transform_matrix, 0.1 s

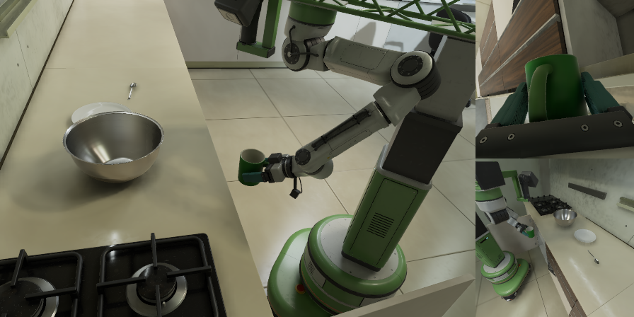R 345 246 388, 87 -1 -50, 1 100 0, 79. Camera 48 1075 1083, 32 -74 -60, -88 -46 10
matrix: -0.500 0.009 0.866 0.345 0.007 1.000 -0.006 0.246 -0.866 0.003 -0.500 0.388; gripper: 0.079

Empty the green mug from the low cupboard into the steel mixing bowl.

matrix: -0.497 0.009 0.868 0.346 0.007 1.000 -0.006 0.246 -0.868 0.003 -0.497 0.406; gripper: 0.069
